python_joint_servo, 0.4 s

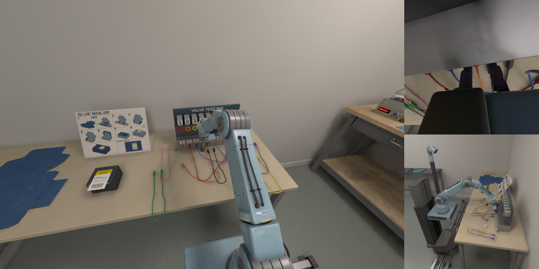R joints 2 50 11 81 -27 40 6, 714 47 45, 27 0 -96, 0 -100 0, 26. Torso joints 471. Base. Camera 25 170 672, 78 -14 -61, -17 -99 0
arm.servo_j([0.033, 0.879, 0.190, 1.416, -0.473, 0.700, 0.110])
arm.gripper.move(0.026)
torso.move(0.471)
base.move(0.000, 0.000, 0.000)

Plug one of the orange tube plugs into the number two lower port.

arm.servo_j([0.042, 0.808, 0.207, 1.444, -0.470, 0.745, 0.077])
